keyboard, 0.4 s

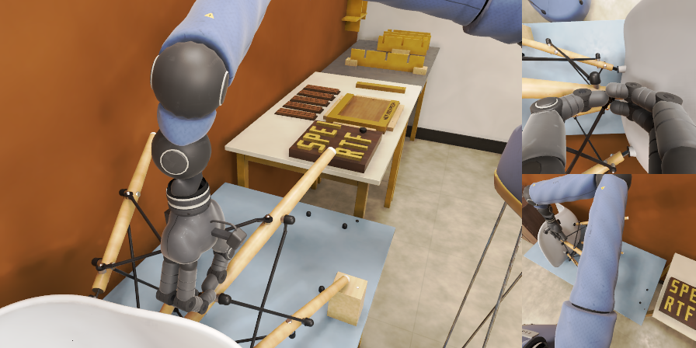R -92 512 469, 4 100 -3, -52 0 -85, 0, tips 0 -12 159, 15 4 157, -15 13 161. Base. Camera 889, 0 51 86, 100 0 0

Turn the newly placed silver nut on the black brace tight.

> a4 f1 s2 e36 thumb 0 -4 3 index 0 2 1 middle 0 4 2
